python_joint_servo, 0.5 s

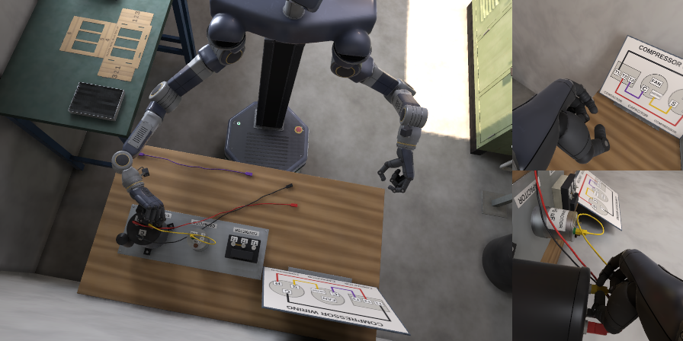R joints 54 62 -50 47 115 -58 -139, 698 -398 154, 90 0 -43, 12 96 24, 0, tips 14 38 104, 18 60 110, 6 46 62, -10 43 56, -22 42 50. L joints 84 60 -53 112 64 -73 68, 500 363 264, 51 -57 -64, -75 -67 0, 9, tips 17 -29 107, 18 -64 107, 7 -43 74, -10 -40 66, -21 -39 59. Torso joints 540. Base. Camera 869 -80 1360, -32 2 -95, -9 99 5
right.servo_j([0.934, 1.074, -0.867, 0.819, 2.010, -1.012, -2.420])
right.gripper.move(0.000)
right.move_thumb(0.014, 0.038, 0.104)
right.move_index(0.018, 0.060, 0.110)
right.move_middle(0.006, 0.046, 0.062)
right.move_ring(-0.010, 0.043, 0.056)
right.move_little(-0.022, 0.042, 0.050)
left.servo_j([1.465, 1.052, -0.929, 1.946, 1.113, -1.273, 1.183])
left.gripper.move(0.009)
left.move_thumb(0.017, -0.029, 0.107)
left.move_index(0.018, -0.064, 0.107)
left.move_middle(0.007, -0.043, 0.074)
left.move_ring(-0.010, -0.040, 0.066)
left.move_little(-0.021, -0.039, 0.059)
torso.move(0.540)
base.move(0.000, 0.000, 0.000)

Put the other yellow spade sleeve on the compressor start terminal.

right.servo_j([0.949, 1.092, -0.916, 0.877, 1.929, -0.977, -2.371])
right.move_thumb(0.022, 0.062, 0.087)
right.move_index(0.025, 0.030, 0.086)
left.servo_j([1.462, 1.055, -0.929, 1.944, 1.113, -1.274, 1.185])
left.move_index(0.017, -0.064, 0.107)
left.move_little(-0.021, -0.040, 0.060)
